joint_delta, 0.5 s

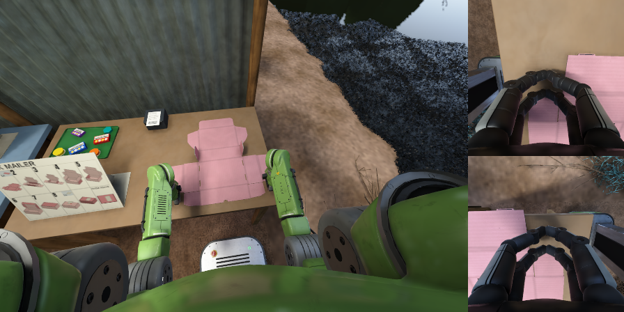R joints 3 -41 68 64 138 111 -40, 383 -240 37, 0 -10 -99, -100 -1 0, 0, tips 18 -5 146, 18 4 146, -18 5 146, -18 -5 146. L joints 3 -47 79 56 140 106 -36, 379 240 36, 0 11 -99, 100 1 0, 0, tips 18 5 146, 18 -4 146, -18 -5 146, -18 5 146. Torso joints 769. Base. Camera 99 -9 820, 52 -7 -85, -14 -99 0

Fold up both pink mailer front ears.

R479526456488522454543500t500523486i500466475m500465475r500535475 L481534457483520468541500t500476485i500535475m500536476r500464476 B500500500
